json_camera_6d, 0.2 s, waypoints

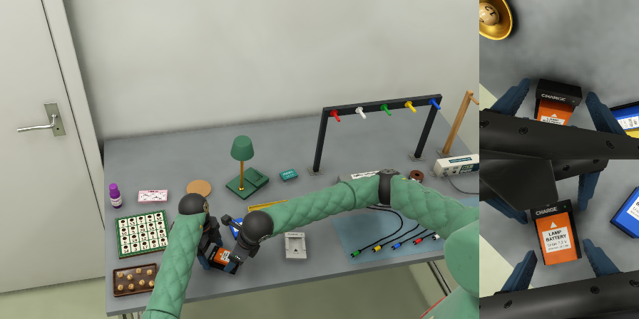R -20 307 1554, -33 58 74, 38 -64 67, 73. L -85 300 1586, 24 77 60, 38 -64 67, 88. Camera 1341, 2 -72 -70
{"right": {"position": [-0.020, 0.307, 1.554], "rotation": [-0.865, -0.502, 0.004, 0.376, -0.641, 0.669], "gripper": 0.073}, "left": {"position": [-0.085, 0.300, 1.586], "rotation": [-0.895, -0.064, 0.441, 0.375, -0.641, 0.670], "gripper": 0.088}}

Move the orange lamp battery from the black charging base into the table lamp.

{"right": {"position": [-0.019, 0.307, 1.554], "rotation": [-0.865, -0.502, 0.004, 0.375, -0.641, 0.670], "gripper": 0.033}, "left": {"position": [-0.084, 0.301, 1.586], "rotation": [-0.895, -0.064, 0.441, 0.375, -0.640, 0.670], "gripper": 0.048}}
